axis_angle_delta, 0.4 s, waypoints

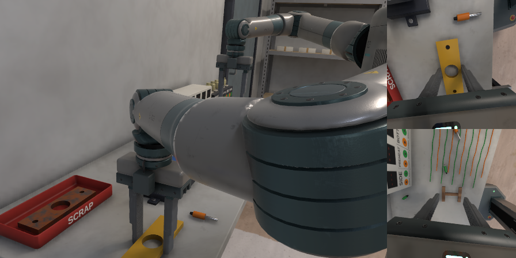R 483 -373 967, 0 0 -100, -99 16 0, 72. L 547 317 813, 0 0 -100, -99 16 0, 56. Base. Camera 381 786 1194, 20 -94 -29, -97 -22 6

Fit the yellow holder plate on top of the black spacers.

right position: 0.0 0.0 0.0
left position: 0.1 -0.2 8.4; gripper: 4.6
base: 0.0 0.0 0.0
